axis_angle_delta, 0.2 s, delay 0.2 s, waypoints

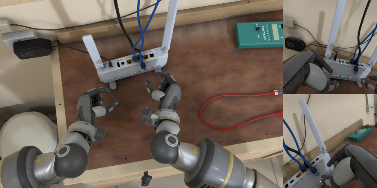R 650 -195 85, 78 40 -48, 48 -88 4, 12, tips 12 22 104, 13 57 105, 5 36 63, -8 34 55, -18 33 50. L 616 -78 102, 35 -75 -56, -91 -41 -1, 11, tips 12 -23 105, 13 -56 106, 5 -37 62, -8 -34 55, -18 -32 50. Camera 366 -114 916, 29 -5 -96, -17 -99 0

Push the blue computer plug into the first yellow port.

right position: 1.1 1.0 -1.1; rotation: -0.02 -0.62 -0.78 16.4; gripper: 1.1; thumb: 0.0 0.0 0.0; index: 0.0 0.0 0.0; middle: 0.0 0.0 -0.1; ring: 0.0 0.0 0.0; little: 0.1 0.0 -0.1
left position: 0.4 0.1 1.7; rotation: 0.91 0.33 -0.24 16.4; gripper: 1.0; thumb: 0.0 0.0 0.0; index: 0.0 0.0 0.0; middle: 0.0 0.0 0.0; little: 0.0 0.0 0.0
